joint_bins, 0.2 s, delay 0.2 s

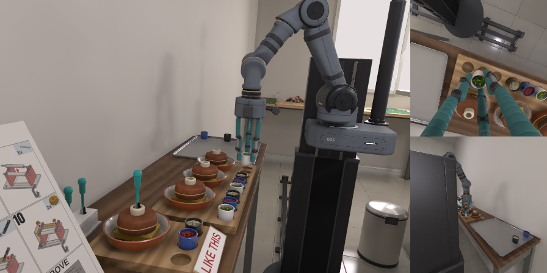R joints 12 60 18 127 -11 41 -55, 293 -304 71, -1 0 -100, 46 89 0, 36. Torso joints 749. Base. Camera 1304 -192 359, -94 -24 -22, -26 96 5

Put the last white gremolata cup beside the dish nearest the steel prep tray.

125 124 132 124 128 128 135 67 128 128 128 128
